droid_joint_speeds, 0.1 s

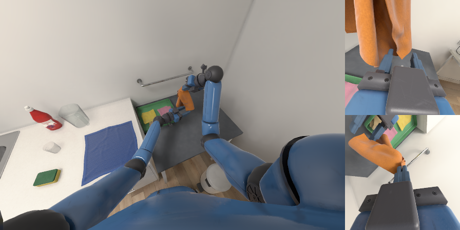R joints 7 34 113 29 -109 -157, 641 -183 1180, 57 39 -72, 3 87 49, 2. L joints -25 26 61 85 -44 -89, 622 -207 989, 36 -93 -10, -93 -36 0, 50. Torso joints 711. Base. Head -10 52. Camera 105 -13 1630, 60 -11 -79, -17 -98 0

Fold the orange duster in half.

[0.00, 0.00, 0.00, 0.00, 0.00, 0.00, 0.96, -0.03, 0.05, -0.09, 0.04, 0.03, -0.05, 0.47, 0.000, 0.000, 0.000, 0.00, 0.00, 0.00]
